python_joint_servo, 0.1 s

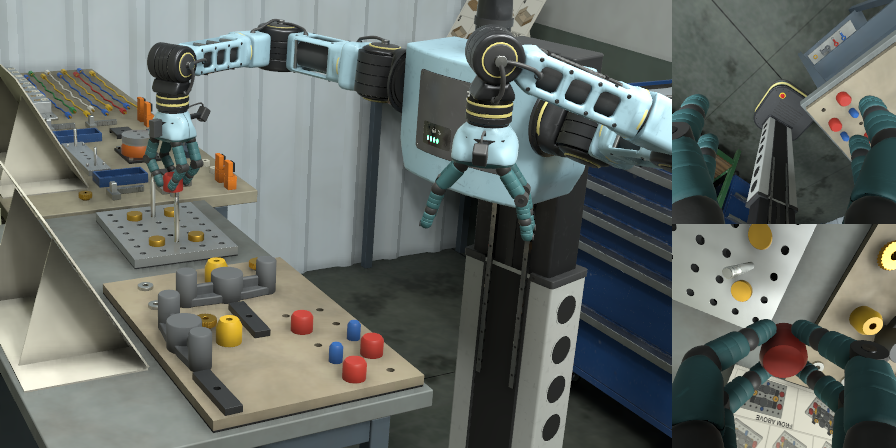R joints 95 92 -92 109 -89 92 96, 390 -449 173, 0 1 -100, -18 98 1, 11, tips 19 -13 129, 19 14 129, -19 15 130, -19 -15 130. L joints 116 66 -91 102 106 -110 164, 433 316 334, 0 0 -100, 57 -82 0, 112, tips 19 66 131, 19 -66 131, -19 -66 131, -19 66 131. Torso joints 754. Base. Camera 1522 1199 831, -64 -68 -35, -74 67 5
right.servo_j([1.656, 1.608, -1.613, 1.899, -1.549, 1.608, 1.683])
right.gripper.move(0.011)
right.move_thumb(0.019, -0.013, 0.129)
right.move_index(0.019, 0.014, 0.129)
right.move_middle(-0.019, 0.015, 0.130)
right.move_ring(-0.019, -0.015, 0.130)
left.servo_j([2.028, 1.148, -1.580, 1.781, 1.851, -1.923, 2.857])
left.gripper.move(0.112)
left.move_thumb(0.019, 0.066, 0.131)
left.move_index(0.019, -0.066, 0.131)
left.move_middle(-0.019, -0.066, 0.131)
left.move_ring(-0.019, 0.066, 0.131)
torso.move(0.754)
base.move(0.000, 0.000, 0.000)

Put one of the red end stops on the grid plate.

right.servo_j([1.643, 1.676, -1.582, 1.725, -1.574, 1.633, 1.597])
right.gripper.move(0.000)
right.move_thumb(0.018, -0.003, 0.124)
right.move_index(0.019, -0.005, 0.120)
right.move_middle(-0.019, -0.005, 0.120)
right.move_ring(-0.019, 0.005, 0.120)
